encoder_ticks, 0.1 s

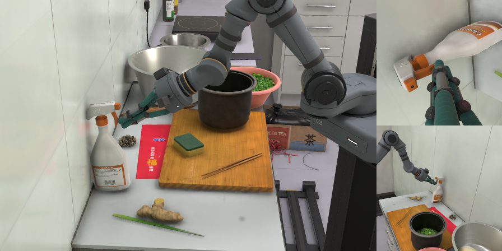R joints -10 44 28 130 8 -39 71, 656 -267 217, 69 -45 -56, -68 -16 -71, 2. Torso joints 811. Base. Camera 1166 992 903, -44 -77 -46, -87 49 1
1935,2551,2367,3524,2138,1607,2853,2,811,0,0,2048

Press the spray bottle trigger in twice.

1948,2533,2387,3480,2135,1636,2843,0,811,0,0,2048
